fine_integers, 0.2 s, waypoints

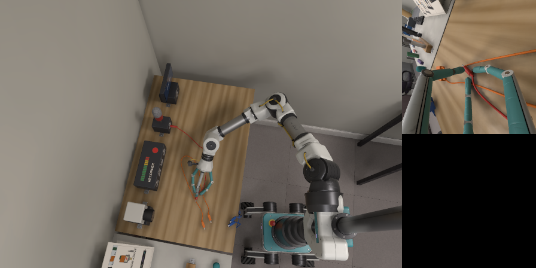R 538 -165 16, 22 74 -64, -18 -61 -77, 22, tips 0 -18 199, 16 8 199, -15 6 198. Camera 454 59 1619, 5 -32 -95, -100 -4 -4
53845,-16456,1624,-22418,3237,-1488,2213,0,-1846,19944,1568,846,19909,-1491,609,19829

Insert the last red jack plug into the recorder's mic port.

53787,-16608,1409,-22463,3243,-1486,2637,0,-1880,19948,1662,1149,19957,-999,889,19908
